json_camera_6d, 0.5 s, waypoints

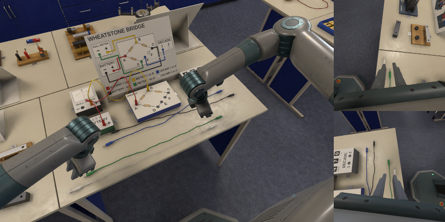R 175 3 868, 35 34 87, 25 87 -43, 24. L -332 216 703, -42 61 67, -61 -74 29, 24. Base. Camera 828, 3 -59 -81
{"right": {"position": [0.175, 0.003, 0.868], "rotation": [0.904, -0.367, -0.220, 0.247, 0.867, -0.432], "gripper": 0.024}, "left": {"position": [-0.332, 0.216, 0.703], "rotation": [-0.668, 0.284, -0.688, -0.611, -0.737, 0.289], "gripper": 0.024}, "base": [0.000, 0.000, 0.000]}

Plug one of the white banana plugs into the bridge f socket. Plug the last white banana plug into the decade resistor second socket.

{"right": {"position": [0.215, 0.036, 0.903], "rotation": [0.713, -0.612, -0.341, 0.415, 0.761, -0.499], "gripper": 0.024}, "left": {"position": [-0.345, 0.263, 0.722], "rotation": [-0.640, -0.076, -0.765, -0.474, -0.744, 0.471], "gripper": 0.024}, "base": [0.000, 0.000, 0.000]}
